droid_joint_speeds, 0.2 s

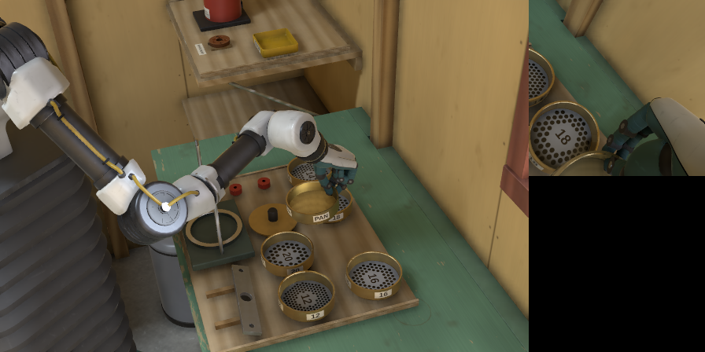R joints 4 40 92 27 -62 22, 465 -490 917, -1 1 -100, 95 -32 -1, 0, tips 15 40 124, 24 51 125, 6 52 124, -10 41 57, -22 41 52. Torso joints 452. Base. Camera -495 -1131 1820, 61 52 -60, 61 -79 -7

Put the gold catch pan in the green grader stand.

[-0.46, -0.23, 0.76, -0.48, -0.34, 0.47, 1.00, 0.000, 0.000, 0.000, 0.000, 0.000, 0.000, 0.000, 0.000, 0.000, 0.000, 0.000, 0.000, 0.000, 0.000, 0.000, 0.000, 0.000, 0.000, 0.00]
